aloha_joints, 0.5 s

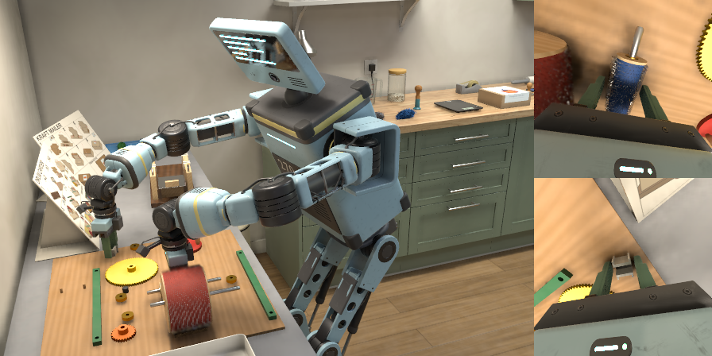R joints 110 17 -105 46 -81 75 64, 656 -198 843, 0 0 -100, -57 -82 0, 38. L joints 113 24 -106 84 -89 74 49, 548 123 855, 0 0 -100, -18 -98 0, 62. Torso joints 427. Base. Camera 886 1313 1620, -43 -83 -36, -88 47 -4
[1.978, 0.422, -1.844, 1.462, -1.556, 1.295, 0.858, 0.57, 1.916, 0.289, -1.840, 0.811, -1.419, 1.307, 1.122, 0.35, 0.427, 0.000, 0.000, 0.000]

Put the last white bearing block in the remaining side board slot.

[1.978, 0.422, -1.844, 1.462, -1.556, 1.295, 0.859, 0.36, 1.916, 0.290, -1.840, 0.813, -1.419, 1.307, 1.123, 0.00, 0.427, 0.000, 0.000, 0.000]
